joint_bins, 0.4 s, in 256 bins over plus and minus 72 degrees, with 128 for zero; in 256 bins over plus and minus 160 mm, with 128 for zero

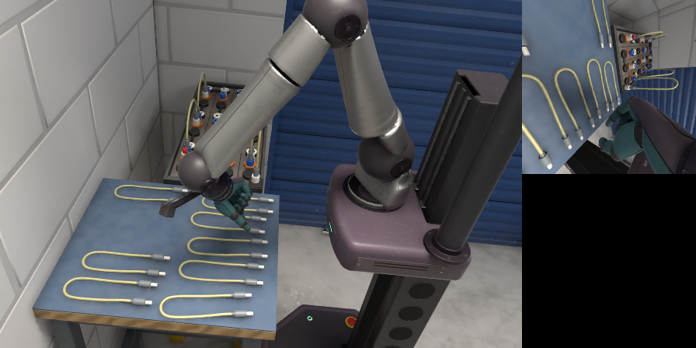R joints -25 33 -6 111 -20 69 92, 345 52 104, -61 6 -79, 24 -94 -26, 12, tips 15 28 124, 15 66 125, 7 44 74, -10 41 66, -21 39 60. Torso joints 718. Base. Camera 331 764 792, -1 -79 -61, -99 -5 9

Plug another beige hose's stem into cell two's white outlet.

120 145 129 115 136 141 141 33 128 128 128 128 128 128 128 128 128 128 128 128 128 128 128 128 128 128 128
